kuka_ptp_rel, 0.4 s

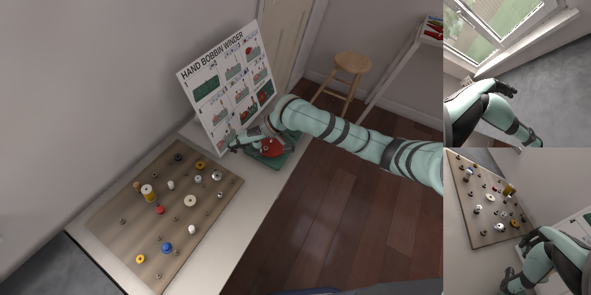R joints -23 34 38 118 76 -81 17, 286 -526 59, 4 3 -100, 98 -18 3, 28, tips 13 11 91, 13 67 92, 5 37 62. L joints 68 -15 26 106 42 -162 56, 538 158 319, 0 0 -100, -100 0 0, 81, tips 13 10 103, 18 -89 104, 3 -90 105. Torso joints 266. Base. Camera 402 -136 612, -7 -60 -79, -100 8 3

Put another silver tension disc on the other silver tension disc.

R: PTP_REL {A1 10.91, A2 4.67, A3 -11.54, A4 -4.86, A5 -0.88, A6 -2.49, A7 -5.87}
R: GRIP(28.2)
L: PTP_REL {A1 -0.01, A2 -0.07, A3 0.03, A4 0.10, A5 0.00, A6 -0.08, A7 0.00}
